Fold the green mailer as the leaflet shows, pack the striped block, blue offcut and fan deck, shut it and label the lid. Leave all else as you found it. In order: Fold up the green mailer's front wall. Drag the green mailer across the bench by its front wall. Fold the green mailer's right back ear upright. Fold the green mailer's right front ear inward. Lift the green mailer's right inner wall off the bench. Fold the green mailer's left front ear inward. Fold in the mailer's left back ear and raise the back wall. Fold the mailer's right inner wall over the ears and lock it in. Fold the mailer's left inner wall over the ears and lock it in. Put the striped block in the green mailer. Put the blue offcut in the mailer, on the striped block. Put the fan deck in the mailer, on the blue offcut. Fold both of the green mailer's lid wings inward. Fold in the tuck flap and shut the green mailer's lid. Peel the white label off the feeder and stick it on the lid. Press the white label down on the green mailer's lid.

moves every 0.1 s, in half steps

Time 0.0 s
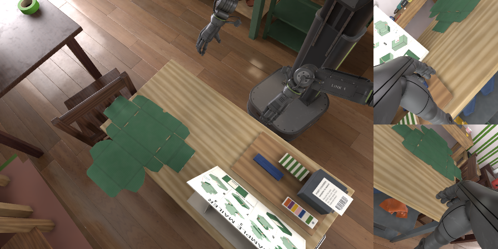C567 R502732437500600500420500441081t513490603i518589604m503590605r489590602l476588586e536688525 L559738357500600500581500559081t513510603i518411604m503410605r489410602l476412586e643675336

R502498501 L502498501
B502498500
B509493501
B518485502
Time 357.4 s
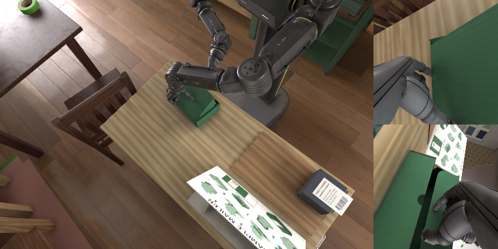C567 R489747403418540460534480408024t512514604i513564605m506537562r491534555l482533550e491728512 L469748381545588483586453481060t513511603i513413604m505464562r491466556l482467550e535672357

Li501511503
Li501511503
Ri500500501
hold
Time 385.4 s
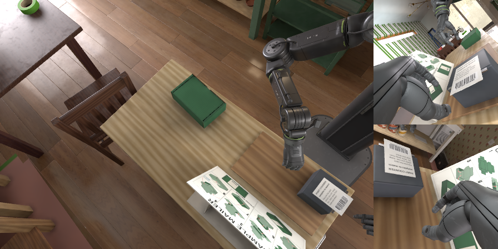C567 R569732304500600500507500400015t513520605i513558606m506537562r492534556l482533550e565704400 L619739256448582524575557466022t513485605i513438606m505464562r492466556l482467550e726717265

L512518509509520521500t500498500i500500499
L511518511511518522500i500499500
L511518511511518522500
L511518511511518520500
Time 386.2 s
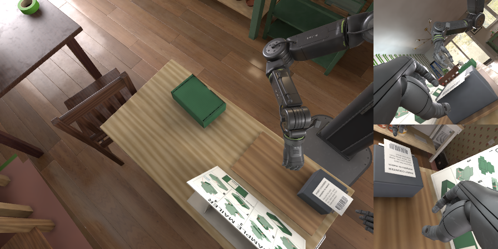C567 R569732304500600500507500400015t513520605i513558606m506537562r492534556l482533550e565704400 L622745260438563547550578462020t513484605i513438605m505464562r491466556l482467550e719725271

hold
hold
L502498501500502500500
hold
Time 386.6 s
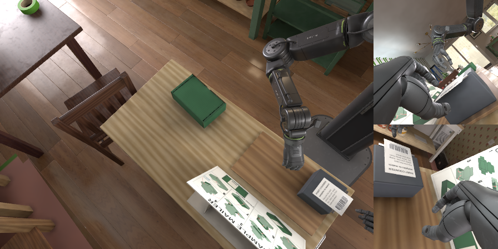C567 R569732304500600500507500400015t513520605i513558606m506537562r492534556l482533550e565704400 L623745260438561549548579462020t513484605i513438605m505464562r491466555l482467550e718725271

hold
L485506517t500497500i500503500
L469510529501498498500t500495500i500505500
L459512539t500495500i500505500
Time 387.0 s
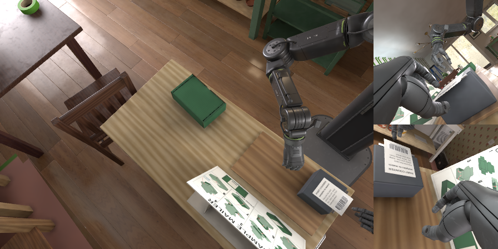C567 R569732304500600500507501400015t513520605i513558606m506537562r492534556l482533550e565704400 L619746263438562549549579462015t513480605i513441606m505464562r491466555l482467550e716726271

L460510535t500495500i500506500
L465508530t500496500i500506500
L473506524t500496500i500506500
L483502516t499496500i500506500
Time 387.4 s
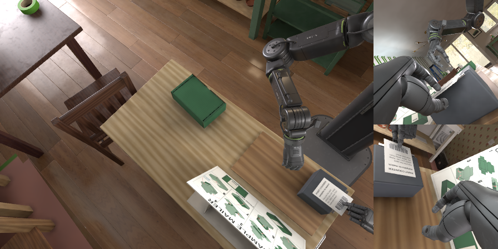C567 R569732304500600500507500400015t513520605i513558606m506537562r492534556l482533550e565704400 L613748268438562549549579462007t513475605i513448606m505464562r491466555l482467550e712728273

Lt500495500i501506500
L499500504t500495500i501506500
Lt500495500i500501500
Lt500495500
Lt500495500
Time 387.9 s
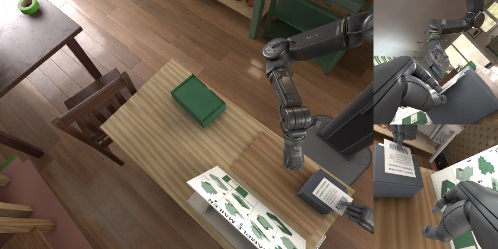C567 R569732304500600500507500400015t513520605i513558606m506537562r492534556l482533550e565704400 L613748268438562549549579462000t513470605i513451606m505464562r491466556l482467550e712728274

Lt500494499
Lt500497499i501505499
Lt501493498i502511497m500500499r500500499l500500499
L499498504t501490496i503515494m500500497r500500497l501500498
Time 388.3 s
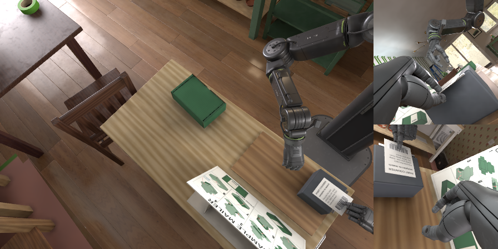C567 R569732304500600500507500400015t513520605i513558606m506537562r492534556l482533550e565704400 L613748268438562549549579462000t513468605i513451606m505464562r491466555l482467550e712728274

L499492504t501488495i502515494
L499484504t501489496m500500497l501500498
L498472506t501492497m500500497r500500498l501500498
L497460505t501494498r500500498
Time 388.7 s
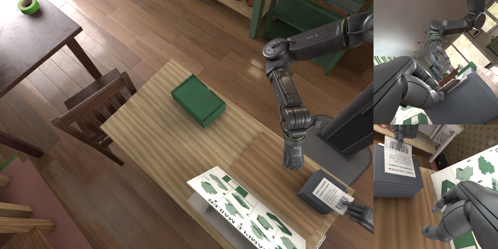C567 R569732304500600500507500400015t513520605i513558606m506537562r492534556l482533550e565704400 L612746269438562549549579462000t513464603i514454605m506464558r491466552l483467547e712728273

L497446505t501493497m500500497r500500498l500500498
L497436505i502510496r500500498l500500498e510486478
L494424509
L491414512t501492497m500500498r500499498l500499498
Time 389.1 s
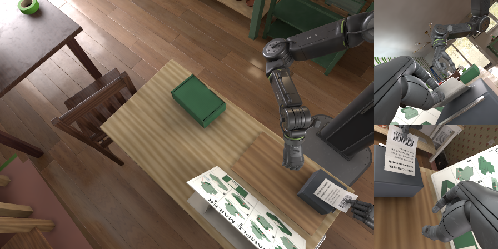C567 R569732304500600500507500400015t513520605i513558606m506537562r492534556l482533550e565704400 L611736269438562548549578462000t513464603i514456605m506463555r492467550l482467545e714726270

L488400515
L488396515
L491422512m500499499r500499498l500499499
hold
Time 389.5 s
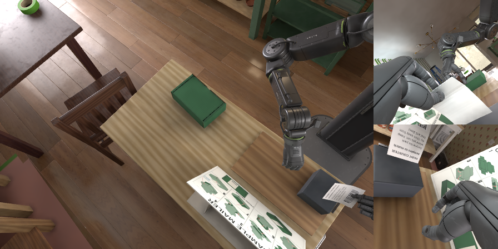C567 R569732304500600500507500400015t513520605i513558606m506537562r492534556l482533550e565704400 L609720272438562548549578462000t513464603i514456605m506463554r492465548l482466543e714723265

hold
hold
hold
hold
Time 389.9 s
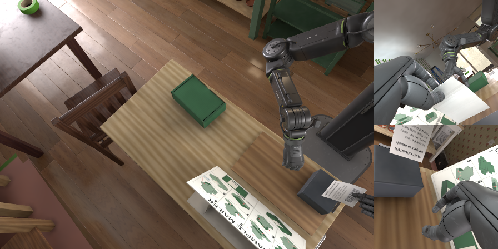C567 R569732304500600500507500400015t513520605i513558606m506537562r492534556l482533550e565704400 L609718272438562549549579462000t513464603i514456605m506462553r492465547l482465543e714723265

B500496500
B501490500
B502482500
B502474500
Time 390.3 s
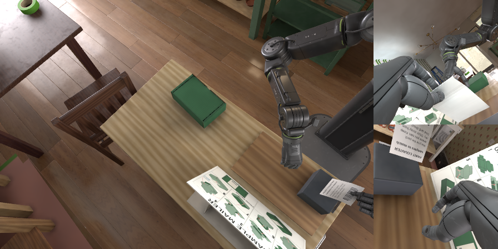C567 R567732306500600501507501400015t513520605i513558606m506537562r492534556l482533550e562704402 L607718274438561549549579463000t513464603i514456605m506462553r492465547l482465543e711723268

B502467500
B503460500
B504454500
B504448500
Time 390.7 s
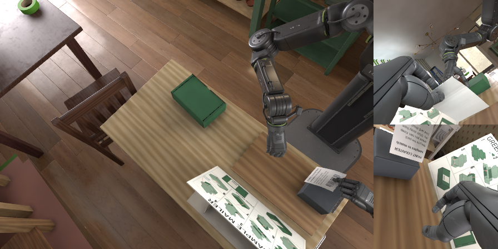C567 R555732318500600501507501400015t513520605i513558606m506537562r492534556l482533550e550704414 L595718285438562549549579462000t513464603i514456605m506462553r492465547l482465543e699723279

Lt502492497r500499500 B504444500
B505439500
L501498504 B505434500
B505431500
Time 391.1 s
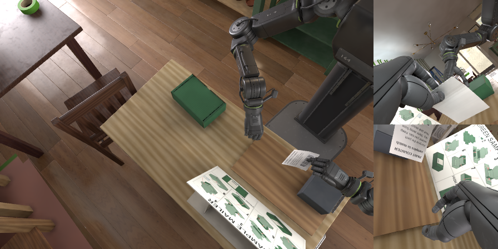C567 R537732335500600501507501400015t513520605i513558606m506537562r492534556l482533550e532704431 L577718303438562549549579462000t513464603i514456605m506462553r492464547l482465543e681723297

B505429500
B506427500
B506425500
B506425500
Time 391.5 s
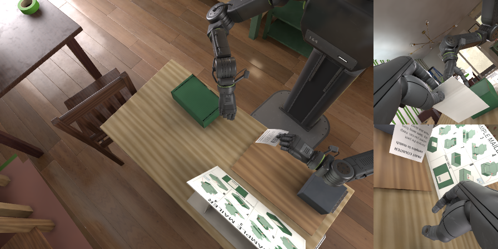C567 R515732357500600500507500400015t513520605i513558606m506537562r492534556l482533550e511704453 L555718325438562549549579462000t513464603i514456605m506462553r492464547l482465543e660723318

B506426500
B506428500
B505430500
B505433500
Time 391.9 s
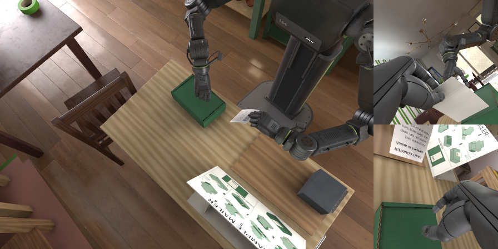C567 R493732378500600500507500400015t513520605i513558606m506537562r492534556l482533550e489704474 L533718346438562549549579462000t513464603i514456605m506462553r492464547l482465543e638723339

B505436500
B505441500
B504446500
B504451500
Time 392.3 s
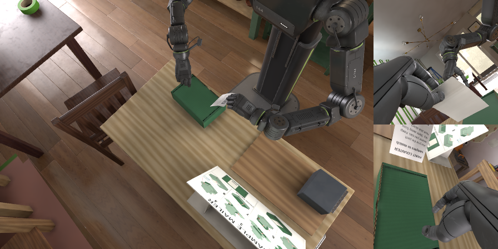C567 R475732396500600500507500400015t513520605i513558606m506537562r492534556l482533550e471704492 L515718364438562548549578462000t513464603i514456605m506462553r492464547l482465543e620723357

B503457500
B503464500
B502471500
B502478500
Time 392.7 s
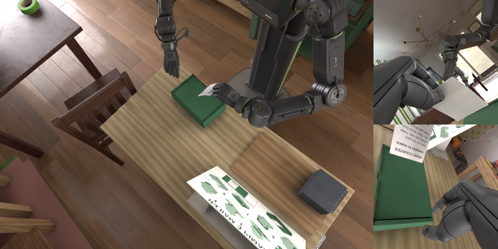C567 R465732407500600500507500400015t513520605i513558606m506537562r492534556l482533550e460704503 L504718374438562548549579462000t513464603i514456605m506462553r492464547l482465543e609723368

Lt503492497 B501486500
hold
hold
hold
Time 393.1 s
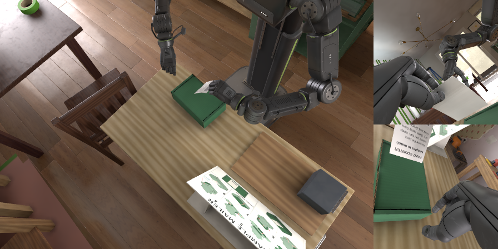C567 R461732410500600500507500400015t513520605i513558606m506537562r492534556l482533550e457704505 L501718377438562549549579462000t514464603i514456605m506462553r492464547l482465543e606723371

hold
hold
hold
hold
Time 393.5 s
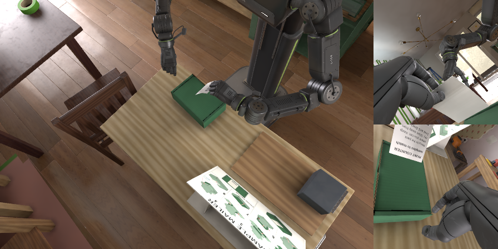C567 R461732410500600500507500400015t513520605i513558606m506537562r492534556l482533550e457704505 L501718377438562549549579462000t514464603i514456605m506462553r492464547l482465543e606723370

Le507486483
Le512476472
R502498499500498500500 L502500501499490502500e524476480
R499500496500492500500 L499500502500470506500
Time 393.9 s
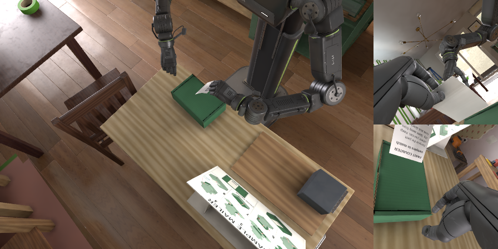C567 R461732409500600500507500400015t513520605i513558606m506537562r492534556l482533550e457704505 L501718377437562548549579463000t514464603i514456605m506462553r492464547l482465543e608720367

R498500493500488500500 L499500504502454509500
R498500491500484500500 L499500504501444511500
R498500491500484500500 L498500506501444511500
R496500491500484500500 L496500507501444511500e542504536
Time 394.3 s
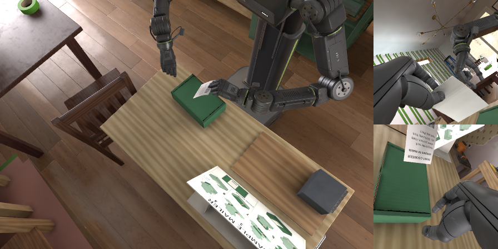C567 R461733408500600501516501401015t513520605i513558606m506537562r492534556l482533550e456704503 L500718377423558528554582479000t514464603i514456605m506462553r492464547l482465543e617721374

R496500491498484499500 L494500509501444511500e537482500
R497500489498484499500 L493496512501446513500e525434430
R499500489498484499500 L496498514501446513500e505426410
R497502489500484500500 L499502512499446510500
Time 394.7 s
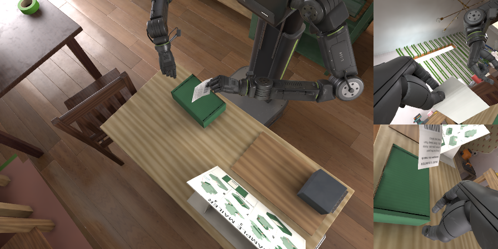C567 R460733406500600500525500403015t513520605i513558606m506537562r492534556l482533550e456703500 L498718378415552502552585496000t514464603i514456605m506462553r492464547l482465543e621714367

R496502491499484502500 L497510512500446506500
R498500491500484500500 L490514520501446504500
R498498493500484500500 L485516527500448506500
R498500491500484500500 L479520532500450506500
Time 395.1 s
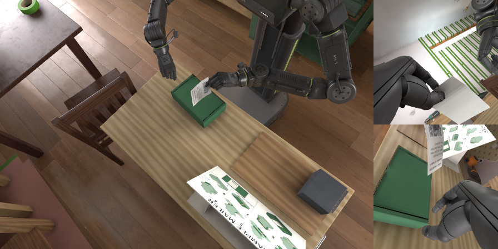C567 R460733404500600500533500406015t513520605i513558606m506537562r492534556l482533550e455703497 L497719379416549479548587511000t514464603i514456605m506462553r492464547l482465543e617719371

R496502491500484500500 L475522533500452508500
R497502489500484500500e494490484 L472526536500454508500
R499500489500484500500e490484483 L471528540502456509500
R499500489499484502500e490482485 L467530545502458509500
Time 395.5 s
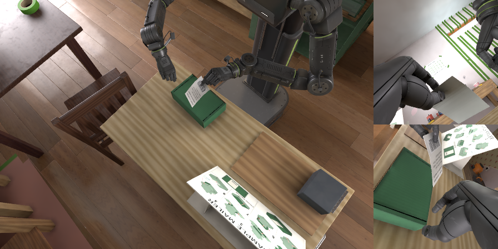C567 R459734402500600500543500410015t513520605i513558606m506537562r492534556l482533550e454702494 L492724385424545453538589525000t514464603i514456605m506462553r492464547l482465543e607731388

R498500491500484500500e490484485 L465532546500458508500
R496500491498486499500e490484483 L464534548500458508500
R498500493498488499500e493488486 L470528542500466506500
R499500496 L483516526
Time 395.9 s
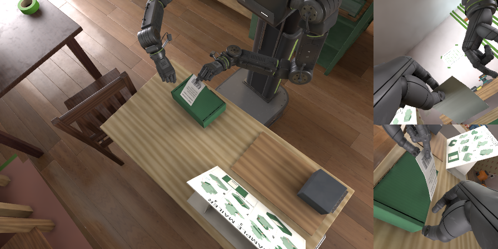C567 R458734400500600500551500414015t513520605i513558606m506537562r492534556l482533550e453699492 L486730392435542436526591533000t514464603i514456605m506462553r492464547l482465543e594738405

hold
hold
hold
hold
